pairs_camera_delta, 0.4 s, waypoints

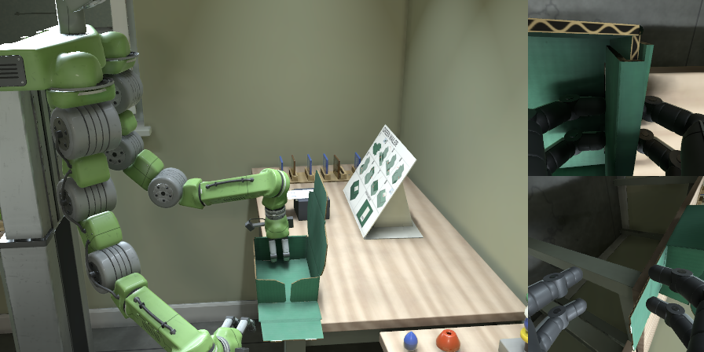R -47 399 1332, 33 22 92, 6 -98 21, 63, tips 18 -40 142, 18 40 142, -18 39 142, -18 -40 141. L 46 243 1705, 9 88 46, -6 -46 89, 6, tips 18 6 124, 18 -16 125, -18 -16 125, -18 5 128. Base. Camera 1599, -2 -94 -34

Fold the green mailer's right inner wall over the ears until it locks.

R: position x=+5 y=+63 z=+31 rotation rx=+2.6 ry=+0.2 rz=-5.0 grip=+1 thumb thumb_x=+0 thumb_y=+0 thumb_z=+0 index index_x=+0 index_y=+0 index_z=+0 middle middle_x=+0 middle_y=+0 middle_z=+0 ring ring_x=+0 ring_y=+0 ring_z=+0 | L: position x=-4 y=+13 z=+6 rotation rx=+0.4 ry=-0.4 rz=+1.3 grip=-6 thumb thumb_x=+0 thumb_y=-3 thumb_z=+0 index index_x=+0 index_y=+8 index_z=-2 middle middle_x=+0 middle_y=+14 middle_z=-4 ring ring_x=+0 ring_y=-21 ring_z=-12 | base forward=+0 left=+0 turn_left=+0.0
